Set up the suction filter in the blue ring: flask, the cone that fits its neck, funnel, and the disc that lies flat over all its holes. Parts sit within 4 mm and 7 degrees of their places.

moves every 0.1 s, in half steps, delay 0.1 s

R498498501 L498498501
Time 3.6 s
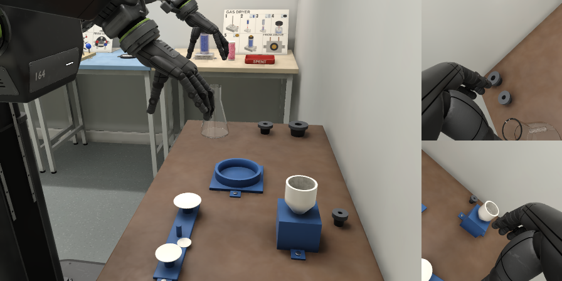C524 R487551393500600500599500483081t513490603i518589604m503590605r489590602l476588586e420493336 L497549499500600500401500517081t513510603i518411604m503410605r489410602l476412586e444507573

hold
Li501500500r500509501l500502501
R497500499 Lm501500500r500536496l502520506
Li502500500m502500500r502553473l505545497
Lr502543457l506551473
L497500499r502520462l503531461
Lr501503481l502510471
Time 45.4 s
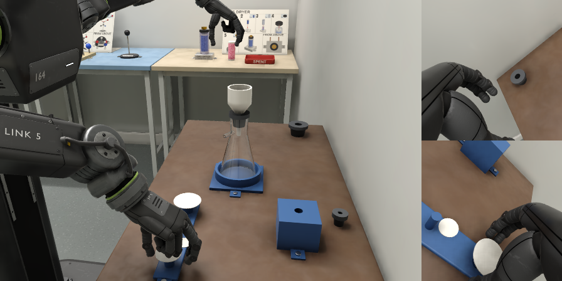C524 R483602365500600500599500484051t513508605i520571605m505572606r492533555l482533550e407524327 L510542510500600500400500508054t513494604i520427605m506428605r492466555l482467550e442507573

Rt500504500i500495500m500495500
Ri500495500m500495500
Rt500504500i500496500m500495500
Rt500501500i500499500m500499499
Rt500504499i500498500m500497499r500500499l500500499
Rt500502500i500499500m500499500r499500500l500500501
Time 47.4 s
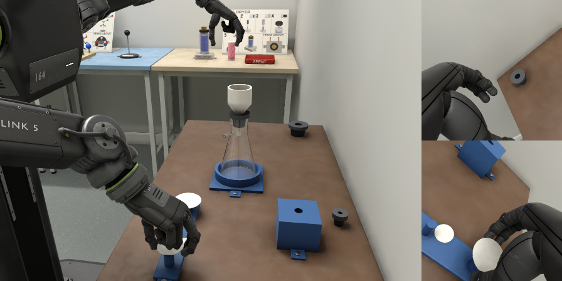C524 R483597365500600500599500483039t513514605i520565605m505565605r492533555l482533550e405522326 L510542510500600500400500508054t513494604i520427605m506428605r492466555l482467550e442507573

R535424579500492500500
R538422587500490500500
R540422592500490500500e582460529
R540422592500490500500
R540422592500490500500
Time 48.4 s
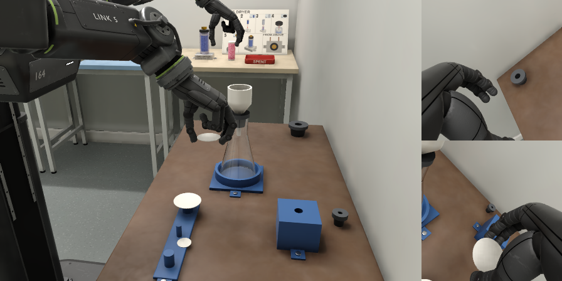C524 R500565401499600500600501496039t513514605i520565605m505565605r492533555l482533550e434507339 L511542510500600500400500508054t513494604i520427605m506428605r492466555l482467550e442507573

R540424592501490497500
R540428594501490497500
R544440599500488500500
R544454599500488500500e558474584
R539474590502490499500e549482576
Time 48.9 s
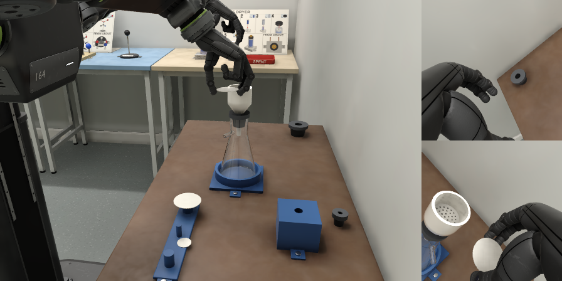C524 R509549421500600500600500504039t513514605i520565605m505565605r492533555l482533550e447498354 L510542511500600500400500508054t513494604i520427605m506428605r492466555l482467550e442507573

R530486570501492497500
R517496543
hold
hold
hold
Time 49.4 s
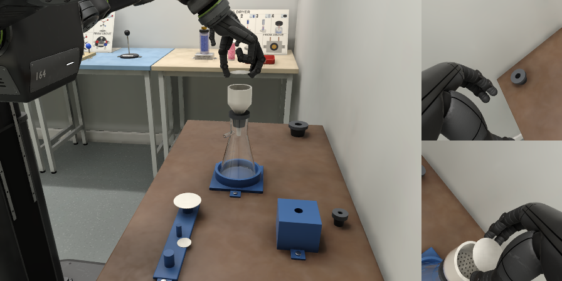C524 R515546436500600500600500510039t513514605i520565605m505565605r492533555l482533550e455496366 L511542511500600500400500508054t513494604i520427605m506428605r492466555l482467550e442507574

hold
hold
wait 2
R496498495
hold
hold
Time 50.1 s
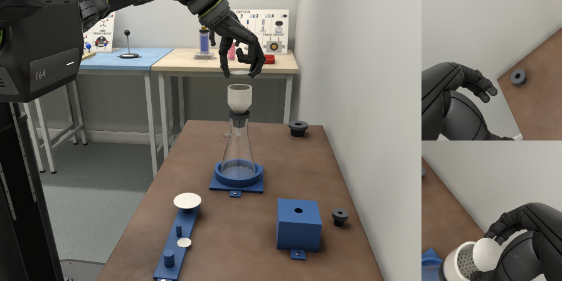C524 R515546435500600500600500510039t513514605i520565605m505565605r492533555l482533550e455496366 L510542511500600500400500508054t513494604i520427605m506428605r492466555l482467550e442507574

hold
hold
R498506501
R499512504
R499518504
R499520503
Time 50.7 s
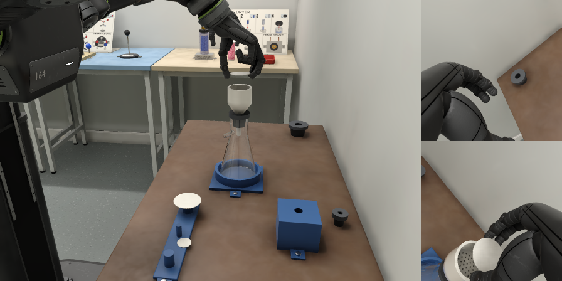C524 R515547436500600500600500510039t513514605i520565605m505565605r492533555l482533550e455496366 L510542511500600500400500508054t513494604i520427605m506428605r492466555l482467550e442507574

R497518499
R496514499
hold
hold
R497500499
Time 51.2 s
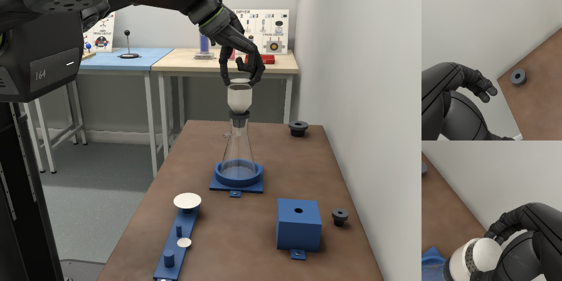C524 R515550436500600500600500510039t513514605i520565605m505565605r492533555l482533550e456498366 L510542511500600500400500508054t513494604i520427605m506428605r492466555l482467550e442507574

hold
hold
Rt500495500i500505500m500505500
hold
hold
hold
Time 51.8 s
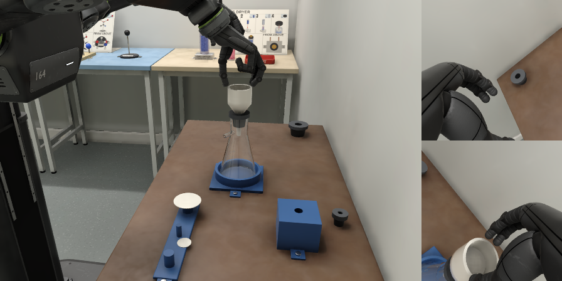C524 R515550436500600500600500510047t513510605i520569605m505569605r492533555l482533550e456498366 L510542511500600500400500508054t513494604i520427605m506428605r492466555l482467550e442507574

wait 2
R497474499
R494450496t500498500i500502500m500502500
R483428487t500494500i500506500m500506500
R464424474e465448478
R438442453e445446455
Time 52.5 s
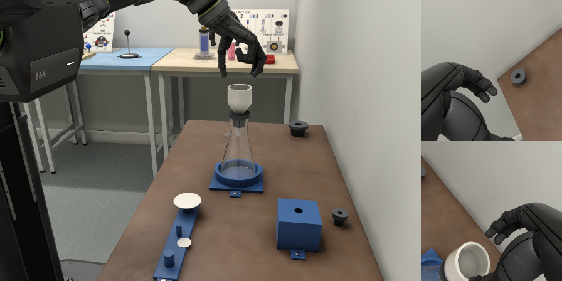C524 R514544435500600500600500510052t512507605i520572605m505572605r492533555l482533550e454495366 L511542511500600500400500508054t513494604i520427605m506428605r492466555l482467550e442507574

R413466436e431460434
R399488426e425480422
R397496425e417480424
R411500435e424486437
R428502450e439496451
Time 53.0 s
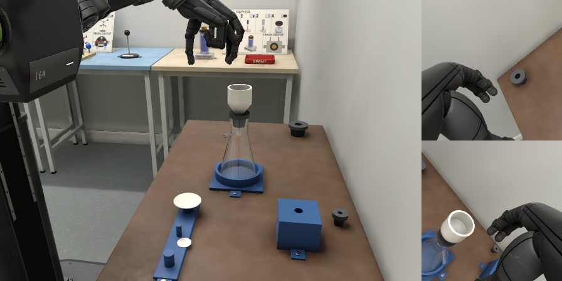C524 R498536423501600500600499510060t512503605i520575605m505575605r492533555l482533550e440487352 L510542511500600500400500508054t513494604i520427605m506428605r492466555l482467550e442507574

R454502471e463500470
R478502484e485504488
Re497502497
hold
hold
